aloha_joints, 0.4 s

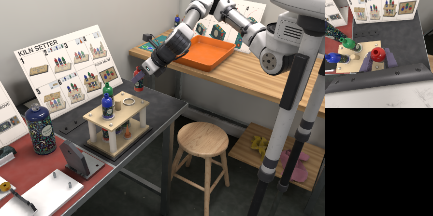R joints 13 109 -87 128 -114 88 102, 602 340 1021, 64 20 -75, 30 -96 0, 35. Torso joints 634. Camera -136 999 1564, 56 -60 -57, -72 -69 3
[0.227, 1.905, -1.510, 2.243, -1.991, 1.536, 1.776, 0.32, 0.634]

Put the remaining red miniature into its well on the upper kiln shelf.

[0.092, 1.887, -1.570, 2.134, -2.031, 1.511, 1.747, 0.00, 0.634]
